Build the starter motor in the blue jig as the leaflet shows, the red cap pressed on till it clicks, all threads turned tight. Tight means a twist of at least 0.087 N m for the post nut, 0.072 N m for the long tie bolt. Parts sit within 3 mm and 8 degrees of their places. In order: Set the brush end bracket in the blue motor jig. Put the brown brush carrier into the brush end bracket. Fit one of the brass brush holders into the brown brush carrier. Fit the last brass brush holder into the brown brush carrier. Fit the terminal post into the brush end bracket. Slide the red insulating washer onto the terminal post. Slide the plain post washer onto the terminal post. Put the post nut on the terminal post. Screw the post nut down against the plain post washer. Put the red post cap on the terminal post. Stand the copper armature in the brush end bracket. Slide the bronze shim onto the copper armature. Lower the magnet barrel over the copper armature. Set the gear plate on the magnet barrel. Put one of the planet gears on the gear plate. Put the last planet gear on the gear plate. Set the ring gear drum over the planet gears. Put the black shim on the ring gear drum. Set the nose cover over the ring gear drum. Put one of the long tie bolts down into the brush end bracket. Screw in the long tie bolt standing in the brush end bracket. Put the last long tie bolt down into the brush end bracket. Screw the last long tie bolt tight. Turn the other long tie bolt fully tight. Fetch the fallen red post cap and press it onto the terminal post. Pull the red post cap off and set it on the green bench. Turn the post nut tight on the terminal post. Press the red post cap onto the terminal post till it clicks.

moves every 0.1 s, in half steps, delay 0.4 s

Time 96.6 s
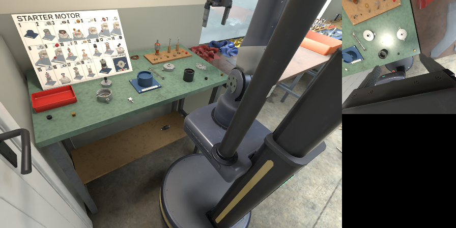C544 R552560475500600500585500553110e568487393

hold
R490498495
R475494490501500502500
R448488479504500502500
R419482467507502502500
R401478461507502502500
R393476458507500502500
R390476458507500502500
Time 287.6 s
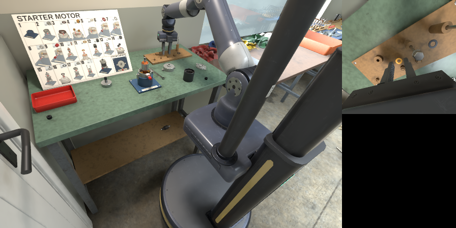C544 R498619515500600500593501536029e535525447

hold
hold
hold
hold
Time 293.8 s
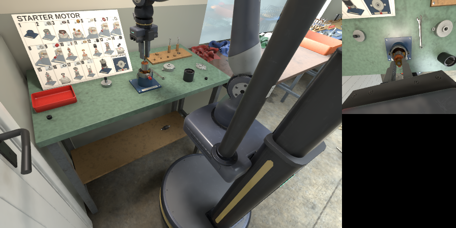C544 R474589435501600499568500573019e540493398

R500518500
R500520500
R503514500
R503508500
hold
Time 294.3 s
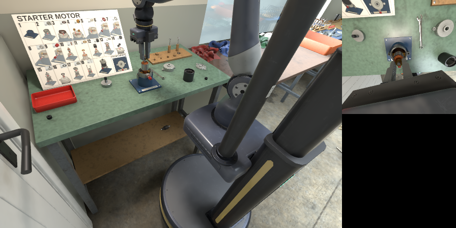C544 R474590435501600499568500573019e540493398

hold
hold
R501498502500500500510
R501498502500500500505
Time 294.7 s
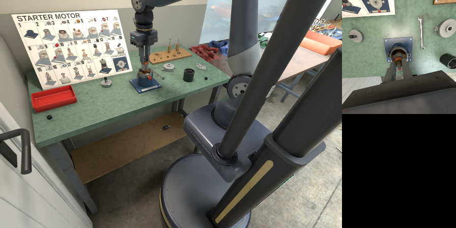C544 R474594435500600499568500573019e539494399

hold
hold
hold
hold
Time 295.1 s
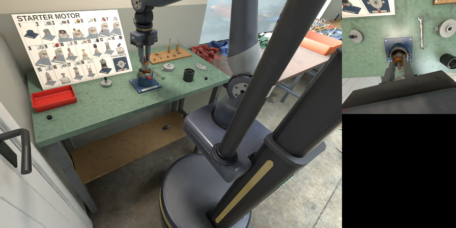C544 R474593435501600499568500573028e538494399

R502490499
R502480499
R503462500
R506448500
R517450504500502500500
R533466511500508500500
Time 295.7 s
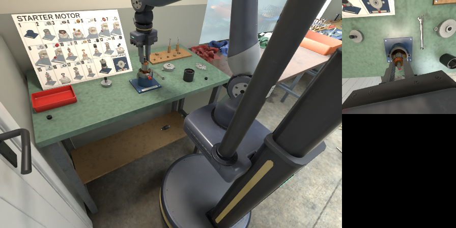C544 R474593435501600499568500573024e539494399

R561494522500516500500
R584522531500522500540
R598540534500526500540
R601546535500530500540
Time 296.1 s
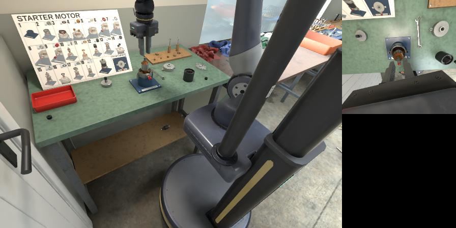C544 R475584435501600499569500573024e543492397

R604548535500532500538
R604546535500532500500
R604548535502534499500
R602548536502536499500
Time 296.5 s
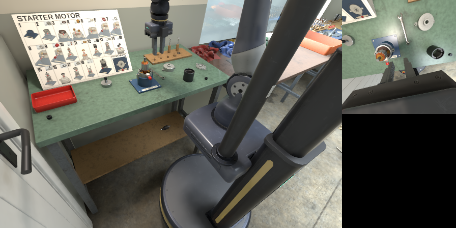C544 R491587441500600499579500562032e551489396

R590546534500532500500
R571542524499526498500
R546534516500518497500
R523522509502508499500
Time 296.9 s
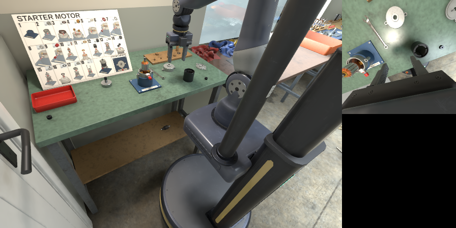C544 R514597449500600499592501540068e557489397

hold
hold
R500500500
hold
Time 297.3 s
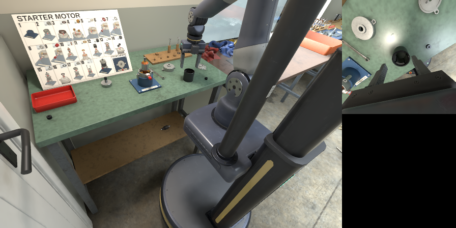C544 R529606455500600498598501521070e559489402

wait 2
R502508499500502500500
R500520497
R500532497
R502536499
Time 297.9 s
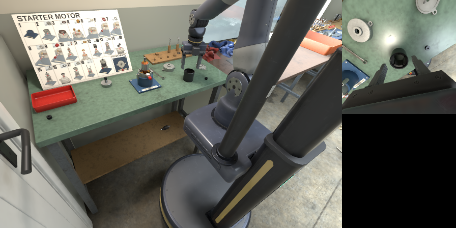C544 R530608455500600499598500520070e559490403

R502530499
R500516500
hold
R502500499
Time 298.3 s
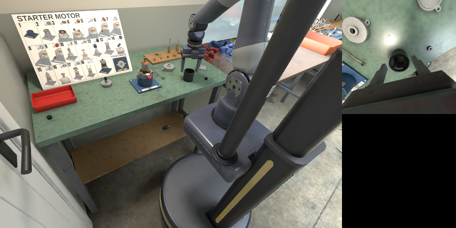C544 R530613455500600499598500519070e557491405

R502498499500500500479
hold
hold
hold
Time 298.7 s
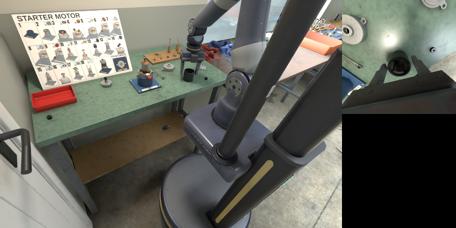C544 R530616455500600499598500519070e555492409

hold
hold
hold
hold
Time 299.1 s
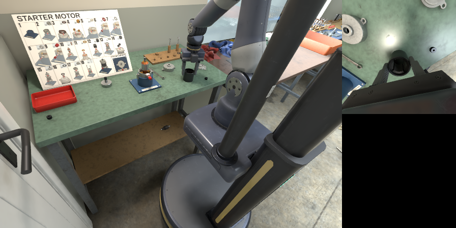C544 R530616455500600499598500519056e555492409

R500492500
R499482498
R485462495
R467444489
R442428479501498502500
R423422471500496500500
R413422469
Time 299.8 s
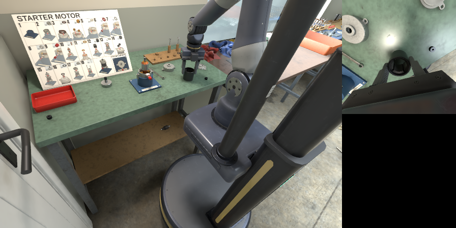C544 R530614454500600499598500519056e556491407

R409422470
R407420469
R406420467501502502500
R403428464
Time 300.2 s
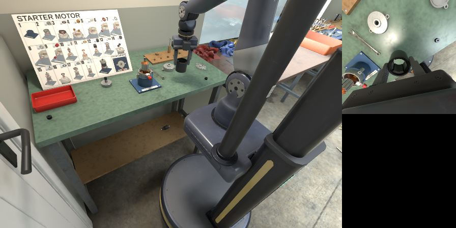C544 R516599449501600499598500521056e557489398

R402444466498504501500
R406470467
R418492473
R447504482
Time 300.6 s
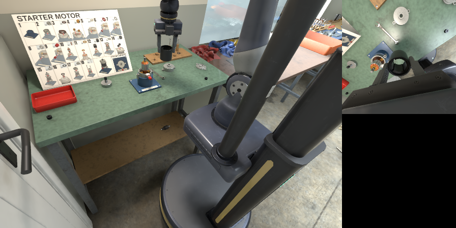C544 R495582442501600500598500520056e555488394

R475508490
R495506497
R500502500500502500500
hold
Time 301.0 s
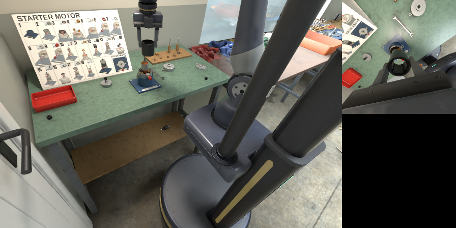C544 R476577436501600499598500519056e546491395

R503496500
hold
hold
hold
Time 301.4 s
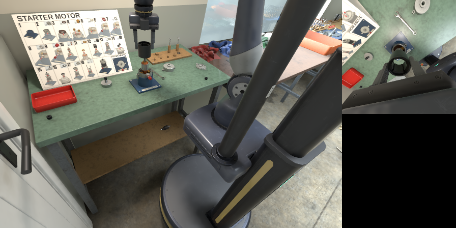C544 R474578435500600499598500518056e543492396

R503504500
R503512500
R504522502
R504528502
R503526500
R502518499
R502508499
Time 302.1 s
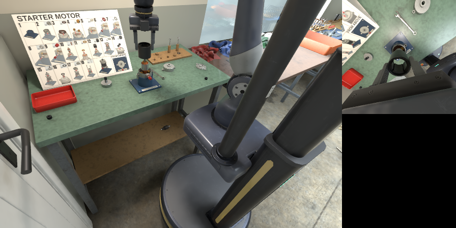C544 R474580435500600499598500518056e543492396

R503500500
hold
hold
hold
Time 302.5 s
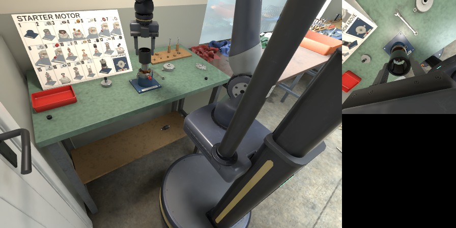C544 R474586435500600499598500518056e541492397

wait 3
R502498499501500502500
R502502499
R502504499
R503508500
R503514500
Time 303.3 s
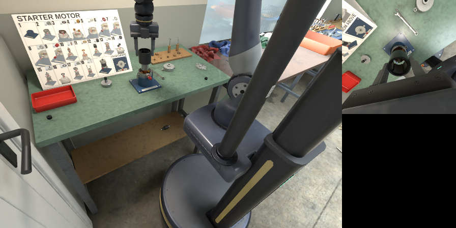C544 R474586435500600499598500518056e541493397

R503522500
R503528500
R503532500
R502528499
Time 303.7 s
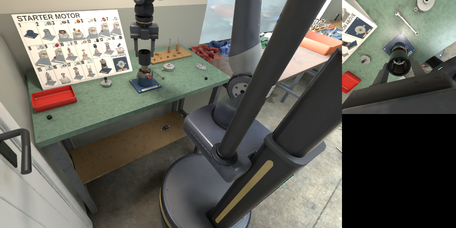C544 R474588435500600499598500518056e541493397

R502524499
R503514500
R503506500
hold
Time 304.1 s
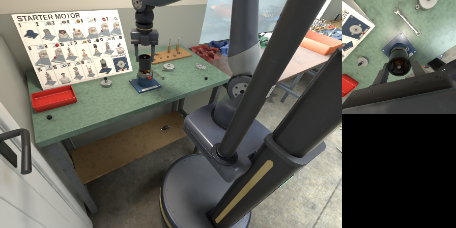C544 R474594435500600499598500518056e539494399

hold
R503502500501500502510
R503502500501500502508
hold
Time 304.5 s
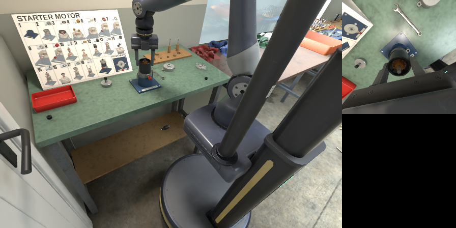C544 R474598435500600499598500518056e537495400

hold
hold
hold
R502490499
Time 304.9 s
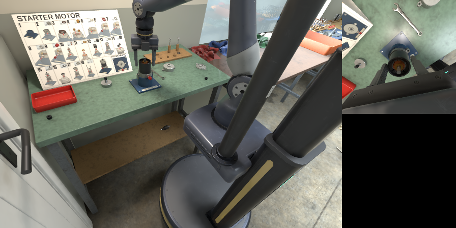C544 R474598435499600499598501518064e537495400

R502478499
R503458500
R503440500
R505432503
R514436507
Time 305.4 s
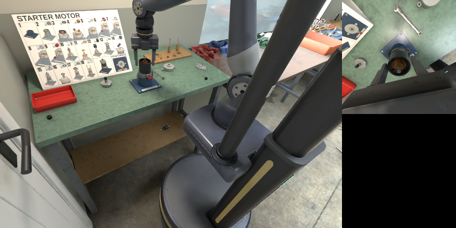C544 R474597435500600500598501518064e537494399

R535462523499504498500
R556492541500508500512
R578518557500512500500
R589532563500514500500
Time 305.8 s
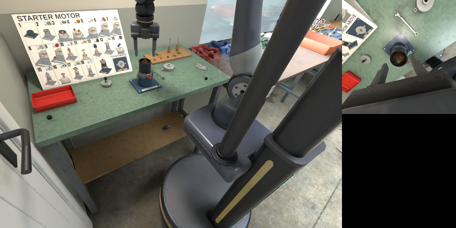C544 R475584435499600500598501518064e542492397

R594542570500514500500
R595542571500514500500
R597542570502516499500
R596542568502516499500
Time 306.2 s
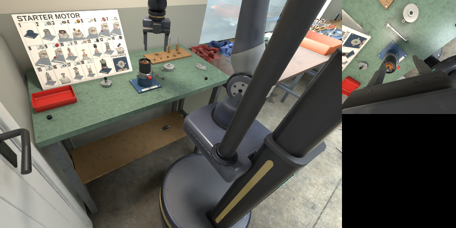C544 R488584445499600499599501511076e548490397

R594542570502516499500
R595542571502516499500
R596542568502516499500
R594542570500516500500
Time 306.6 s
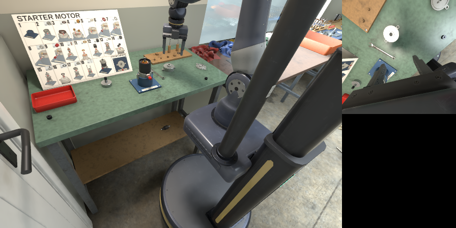C544 R509593460499600499600501500076e553491402

R595542571500514500500
R594542570502512499500
R583540560502510499500
R568538552502508499500
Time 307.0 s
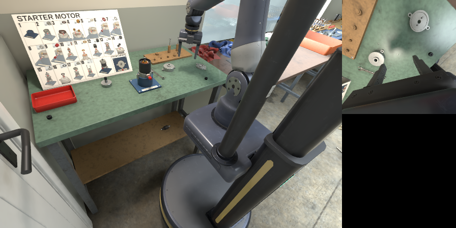C544 R529603476499600499599501487076e556493412

R544530533502506499500
R521520516
R507510505
hold
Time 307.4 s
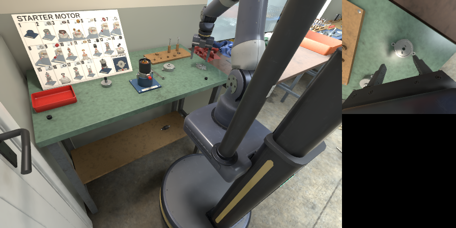C544 R548612490499600499598501479076e561498425

hold
hold
hold
hold
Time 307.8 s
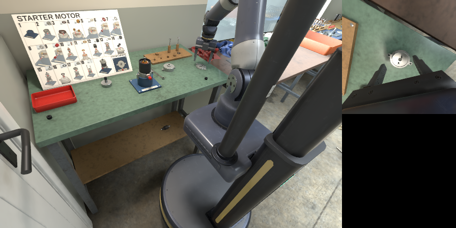C544 R552616493499600500597501477076e563501430

hold
R499498498
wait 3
R502504496
R502512496
R503524495
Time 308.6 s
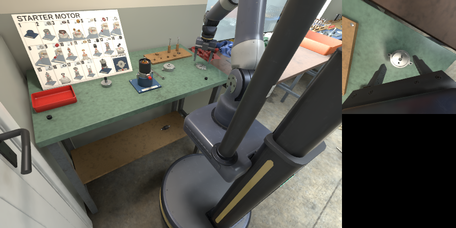C544 R552616493499600500597501477076e563501430

R503530495
R503530497
R502524499
R500516500
R500506500
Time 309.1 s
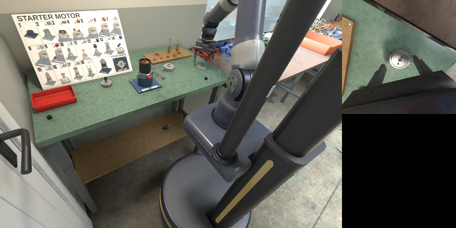C544 R552619493499600500597501477076e562502432

R500502500
hold
R500502500500498500500
R500502500500498500480
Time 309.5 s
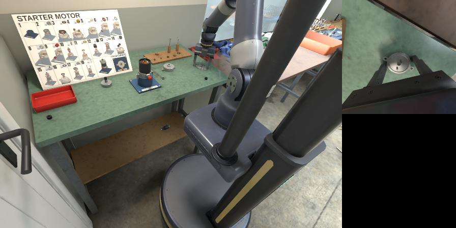C544 R552624492499600500597501477076e562504435

hold
hold
hold
hold
hold
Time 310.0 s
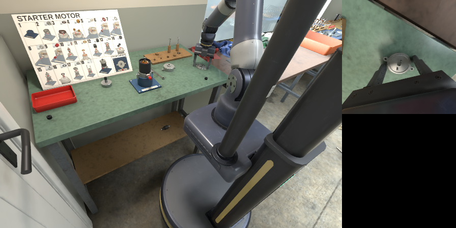C544 R552624492500600500597500478075e562504435

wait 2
R502494499
R497486497
R487470490500494500500
R472456477500484500500
R451448461500474500500
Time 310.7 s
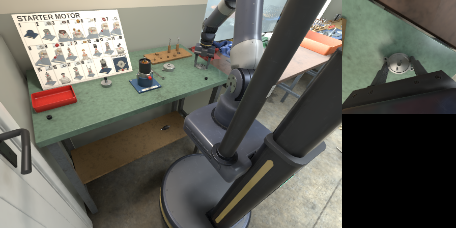C544 R552624492500600500597500478062e562504435

R430444446500464500500
R418442438498456501500
R416444435498454501500
R414444437498454501500
